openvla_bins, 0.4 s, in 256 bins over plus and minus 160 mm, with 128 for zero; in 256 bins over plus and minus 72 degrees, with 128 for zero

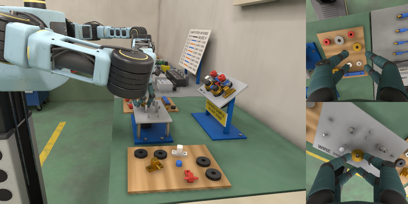R -47 4 799, -3 94 34, 63 28 -73, 24, tips 19 -19 131, 19 21 131, -19 7 127, -19 -7 127. L -79 -130 1096, -3 94 34, 1 -34 94, 36, tips 19 26 131, 19 -26 131, -19 -26 131, -19 26 131. Base. Camera 392, 3 -94 -34

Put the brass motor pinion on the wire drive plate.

128 135 130 128 128 128 21 128 128 128 128 128 128 128 128 128 128 128 128 128 128 128 128 128 128 82 128 128 128 128 128 128 128 128 128 128 128 128 128 128 128
